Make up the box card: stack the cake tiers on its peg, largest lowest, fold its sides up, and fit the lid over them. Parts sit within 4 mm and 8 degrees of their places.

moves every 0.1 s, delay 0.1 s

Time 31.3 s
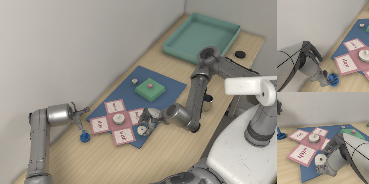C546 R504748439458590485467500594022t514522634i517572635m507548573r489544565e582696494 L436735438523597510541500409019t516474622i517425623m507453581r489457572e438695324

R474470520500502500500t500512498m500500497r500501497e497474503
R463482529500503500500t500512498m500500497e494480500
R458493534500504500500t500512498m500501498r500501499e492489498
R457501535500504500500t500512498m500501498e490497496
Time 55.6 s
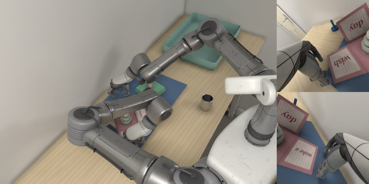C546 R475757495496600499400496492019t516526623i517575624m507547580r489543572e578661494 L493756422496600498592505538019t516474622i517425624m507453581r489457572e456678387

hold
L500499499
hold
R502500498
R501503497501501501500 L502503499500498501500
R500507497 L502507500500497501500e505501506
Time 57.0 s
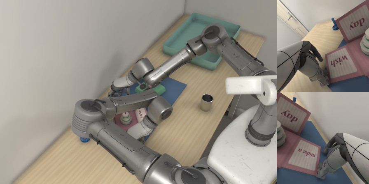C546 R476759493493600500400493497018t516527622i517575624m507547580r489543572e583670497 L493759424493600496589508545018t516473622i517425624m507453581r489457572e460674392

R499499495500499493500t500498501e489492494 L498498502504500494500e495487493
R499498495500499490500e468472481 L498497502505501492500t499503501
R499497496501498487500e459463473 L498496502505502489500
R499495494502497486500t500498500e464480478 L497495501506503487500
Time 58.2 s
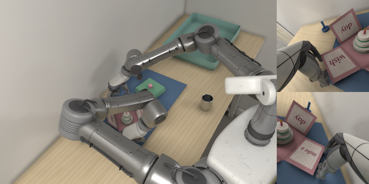C546 R476756492509599495404507472020t515525622i517575624m507547580r489543572e575668493 L493756425505599509598493521020t515475622i517425624m507453581r489457572e454665384

R503485491493504503500 L499485508505496507500
R503485490494503500500 L498484508505497503500
R502489492 L498489505503499501500
hold
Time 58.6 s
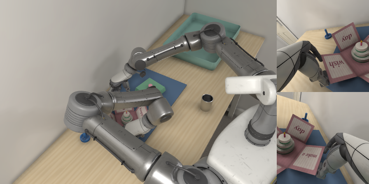C546 R477750489502599484403498477019t516526622i517575623m507547580r489543572e581668496 L492750428494599515597502526019t516474622i517425624m507453581r489457572e458662388

hold
hold
Ri500500501
R500497498 L501498500
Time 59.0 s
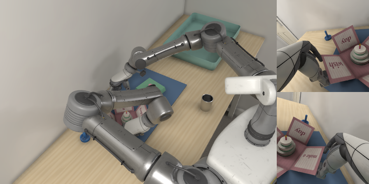C546 R477749488503598483403498477019t516526622i517575623m507547580r489543572e581667496 L491749429494598516597502526019t516474622i517425624m507453581r489457572e458661388

R502492492e498494499 L499493506
R504486484499500500500i500499500e501487499 L497487513501500500500
R505484479496500500500e501491500 L496485518504500501500
R506487477492500499500e503500501 L495487521508500503500
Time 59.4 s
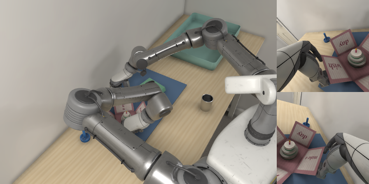C546 R478746484503598481403498477019t516526622i517575624m507547580r489543572e581663496 L491746433494598517597502526019t516474622i517425624m507453581r489457572e458659388

R506490477490500497500 L495490523510500503500
R506494476490500496500 L495494523511500502500
R506497476490500497500 L494497522511500502500
R506499475489500497500 L494499521511500502500
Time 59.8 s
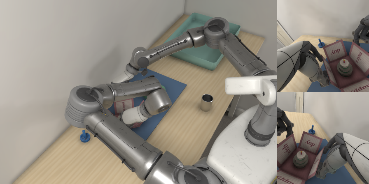C546 R480742474506595469403499478019t516526622i517575624m507547580r489543572e583663496 L488742443490595530597502526019t516474622i517425624m507453581r489457572e459657389

R506501476489500497500 L495501520512500502500
R505503479490500496500 L496502518511500502500
R504502485492500497500 L497503513509500501500
R503502490494500498500 L498502508507500501500
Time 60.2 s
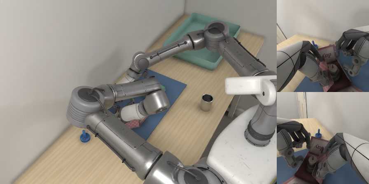C546 R483743465511589455403500478019t516526622i517575624m507547580r489543572e584667497 L486743452488589544596500526019t516474622i517425624m507453581r489457572e460659390

R502501494 L499501503
hold
R501500499499500500500
hold
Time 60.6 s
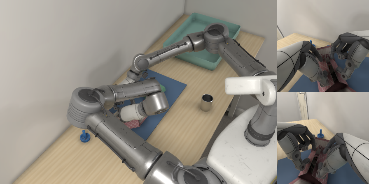C546 R483744463512587452403500478019t516526622i517575624m507547580r489543572e584670497 L485744454487587548596500526019t516474622i517425624m507453581r489457572e460660391

hold
hold
R500499498
hold
hold
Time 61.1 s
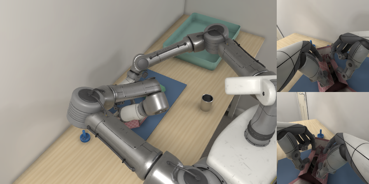C546 R483744463511586451403500478019t516526622i517575624m507547580r489543572e584670497 L485744454487587548596500526019t516474622i517425624m507453581r489457572e460660391

hold
R499497505502500501500e496499499 L502497493499500500500
R497495512504500501500e497496498 L504495486497500500500
R495495521507500502500e497497498 L506495477494500499500
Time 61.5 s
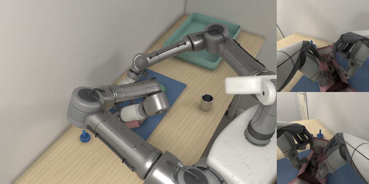C546 R483743465511587452403500478019t516526622i517575624m507547580r489543572e584670497 L486743452487587547596500526019t516474622i517425624m507453581r489457572e460659390

R494497528509500503500e497499498 L507498470490500499500
R493501533511500504500e495501498 L508502466488500498500e499495497
R492506534513500505500e494503498 L509507465486500498500e499499499
R492511533513500504500e493505497 L510511465487499498500
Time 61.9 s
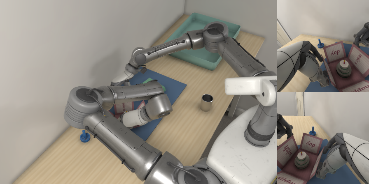C546 R480743477507593464403498477019t516526622i517575624m507547580r489543572e583668497 L489743440489593535597502526019t516474622i517425624m507453581r489457572e459657389

R493512532512501504500 L509512466488499498500e501503502
R494506528510501503500 L507507470490499498500e503492502
R495499522508500503500 L507500475492500498500e504489501
R497497512 L505498485495500499500
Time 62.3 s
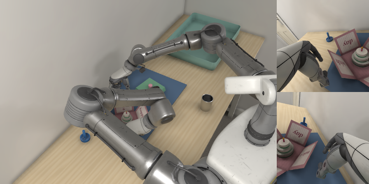C546 R476747491502598479403497478019t516526622i517575624m507547580r489543572e581669496 L492747426491598520596503527019t516474622i517425624m507453581r489457572e460656389

L502498494
hold
hold
Ri500501500
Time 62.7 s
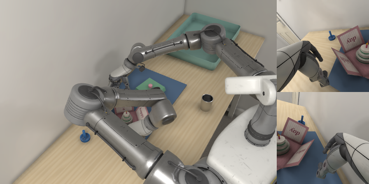C546 R476747493501598481403496477019t516526622i517575624m507547580r489543572e581669496 L493747424492598517596503526019t516474622i517425624m507453581r489457572e460654389

Rt499498503i499505504
Rt497488509i498516510
Rt495475512i499528511
Rt494470508i500529506
Rt496476502i501517501
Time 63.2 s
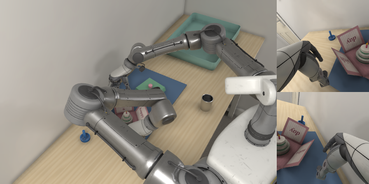C546 R476747493501598481403496477039t513514632i515592634m507547580r489543572e581669496 L493747424492598517596503526019t516474622i517425624m507453581r489457572e460655389

Ri501509498
Rt499494498
Ri500502499
Rt500499500i500501500
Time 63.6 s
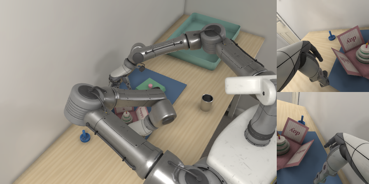C546 R476747493501598481403496477072t509491633i516611634m507547580r489543572e581669496 L493747424492598517596503526019t516474622i517425624m507453581r489457572e460655389

Rt500501501i500498501 Li500499500
R501492499501500500500t501507501i500491501 L498499498502502500500t499503500i499496500
R501481499501499500500t502511501i500487501 L494499497506505500500t499507500i499493500
R503469499502496501500i500487500 L489498496510508500500t498510503i499490503
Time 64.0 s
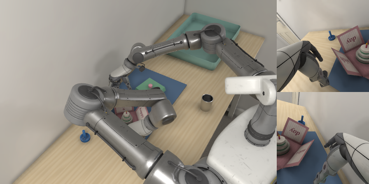C546 R476746493501598481403497477071t509491633i516609635m507547580r489543572e581669496 L493747424492598518597503525020t516475622i517424624m507453581r489457572e460654389

R507461500504491502500t501507500i500489500 L486497496512511500500t498511507i500489507
R514464503506485503500i500490500e510488502 L484497496514513499500t497514510i500489510
R522473505508480504500t501502498i500489500e514497505 L483497496516514499500t497511508i500491508
R529485507510475505500t501505500i500489500e519505507 L481498497517515498500t498510505i500490505
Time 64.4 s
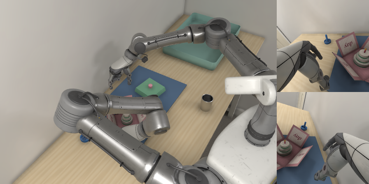C546 R478733494500599487406495465051t511502634i516593635m507547580r489543572e585663497 L487746423496594535599500511041t513488629i516410631m507453581r489457572e453652379

R534494509511472507500t501508500i500489500e523509508 L481498498517515498500t499508502i500490502
R536498510510471508500t502510500i500495500 L481499499518515497500t499506500i500491500
R536501510509471508500t502511500i500495500 L481500501518515496500t499505500
R532502509508474507500t502510500 L483501502515513496500i500498500
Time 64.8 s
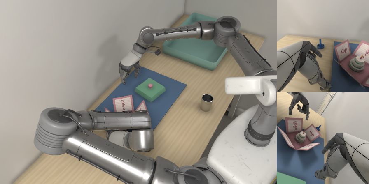C546 R491729498492600501426495433038t512510634i516581635m507547580r489543572e596664500 L480745424509583556599496489058t510499634i516397636m507453581r489457572e444652359

R525503506506480506500t502510500 L488501502511510497500e488513458
R520503506504485505500t500499500i500499500 L492501503509508497500e487532450
R518503505503486505500t499499500i500496500m500500498r500500498 L494502504508507497500e486557434
R519502505503485505500t500499500i500499500m500500499r500500499 L490502503509507497500e492572425
